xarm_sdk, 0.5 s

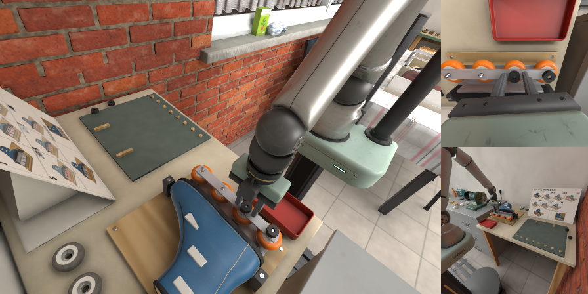R 484 7 97, 0 0 -100, -8 100 0, 35. Base. Camera 761 102 526, -59 -43 -69, -69 71 14
arm.set_servo_cartesian([484.3, 6.9, 97.2, -179.8, 0.1, -175.6])
arm.set_gripper_position(269)
base.move(0.0, 0.0, 0.0)

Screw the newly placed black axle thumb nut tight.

arm.set_servo_cartesian([485.4, 6.8, 97.1, -180.1, -0.2, -116.5])
base.move(0.0, 0.2, 0.0)
